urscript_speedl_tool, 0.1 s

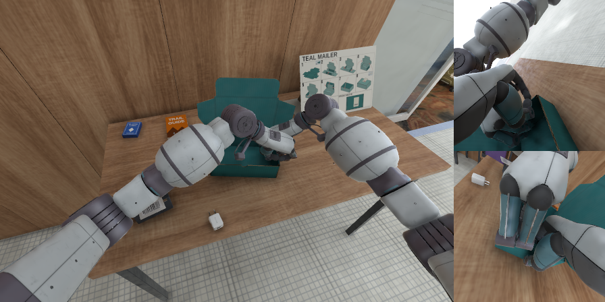R 186 614 544, 0 100 1, -99 0 13, 10, tips 21 42 153, 29 71 154, 6 74 154. L 189 570 485, 20 95 24, -98 18 10, 0, tips 24 -48 131, 28 -66 133, 9 -55 88. Base. Head 2 48. Camera 1451, 0 74 68, 100 0 0

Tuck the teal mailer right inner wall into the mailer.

speedl(in_tool([0.000, 0.000, 0.000, 0.00, 0.00, 0.00]), a=5) # right
rq_move(255) # right
set_thumb([0.000, 0.000, 0.000]) # right
set_index([0.000, 0.000, 0.000]) # right
set_middle([0.000, 0.000, 0.000]) # right
speedl(in_tool([0.004, 0.012, 0.019, 0.00, 0.00, 0.00]), a=5) # left
rq_move(255) # left
set_thumb([0.000, 0.000, 0.000]) # left
set_index([0.000, 0.000, 0.000]) # left
set_middle([0.000, 0.000, 0.000]) # left
set_base([0.000, 0.000, 0.00])
set_head([0.00, 0.00])
